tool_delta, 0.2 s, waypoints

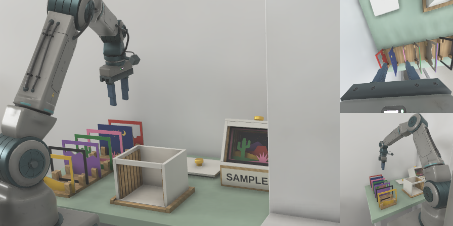R -187 335 1628, -1 99 14, -58 11 -81, 50. Base. Camera 1420, -2 23 97, 100 7 0

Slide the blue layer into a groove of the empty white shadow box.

R461478522490507488500 B500500500
